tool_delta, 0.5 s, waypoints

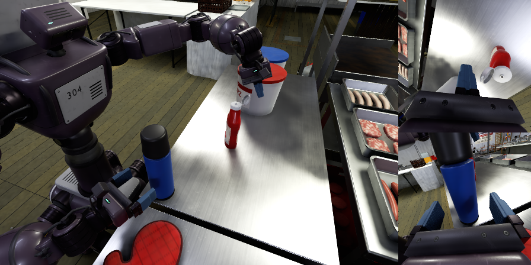R -158 478 342, 64 0 77, 77 0 -64, 94. L 216 355 643, 36 92 -15, -93 38 6, 0. Camera 606, 1 65 76, 100 -2 0

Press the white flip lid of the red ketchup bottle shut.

R500500499500500500500 L493514547500500500501
